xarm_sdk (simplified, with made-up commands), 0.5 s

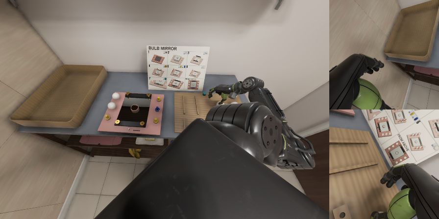R 174 -602 79, 1 1 -100, 99 -14 1, 59, tips 15 10 124, 24 84 125, 6 84 125, -10 40 66, -22 39 59. L 441 272 450, 0 0 -100, -100 0 0, 96, tips 15 12 123, 21 -106 124, 4 -106 125, -13 -107 122, -28 -104 102. Base. Head -44 55. Camera 72 -51 621, 41 -40 -82, -69 -72 0
right.set_servo_cartesian([174.0, -601.7, 79.0, 179.5, -0.6, 81.9])
right.set_gripper_position(520)
right.move_thumb(14.9, 10.2, 124.0)
right.move_index(23.9, 83.7, 125.1)
right.move_middle(5.9, 84.0, 125.0)
right.move_ring(-10.1, 40.2, 65.8)
right.move_little(-21.8, 39.1, 59.1)
left.set_servo_cartesian([440.7, 272.5, 450.5, 179.9, -0.1, -90.0])
left.set_gripper_position(850)
left.move_thumb(15.1, 12.0, 123.1)
left.move_index(21.1, -105.7, 124.2)
left.move_middle(4.0, -106.2, 125.3)
left.move_ring(-12.5, -106.9, 121.5)
left.move_little(-28.1, -104.4, 102.2)
base.move(0.0, 0.0, 0.0)
head.move(-44.0, 55.1)

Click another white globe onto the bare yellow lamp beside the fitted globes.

right.set_servo_cartesian([135.0, -642.5, 66.6, 179.7, -0.3, 82.0])
right.set_gripper_position(523)
right.move_thumb(15.1, 10.6, 123.7)
right.move_index(23.9, 83.9, 125.1)
right.move_middle(5.8, 84.2, 125.0)
right.move_ring(-10.2, 40.1, 65.8)
right.move_little(-21.5, 39.1, 59.2)
left.set_servo_cartesian([440.3, 272.4, 450.5, 179.9, -0.1, -90.0])
head.move(-43.8, 55.0)
